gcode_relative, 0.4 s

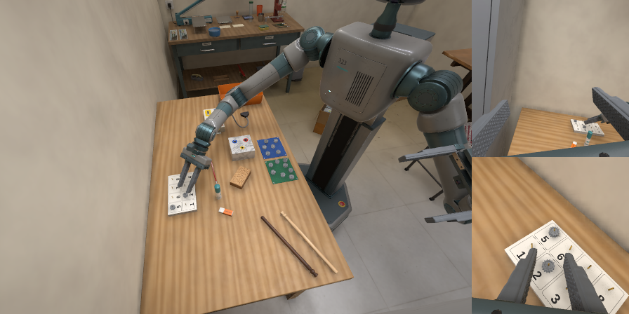R 821 -208 77, 66 21 -72, 30 -95 0, 42. L 457 379 452, 86 -50 -7, -45 -82 34, 128. Base. Camera 932 338 864, -38 -53 -76, -80 61 -2

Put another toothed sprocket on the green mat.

T1 G91 G1 X9.0 Y2.3 Z-24.4 A0.0 B0.0 C0.0 S38.7
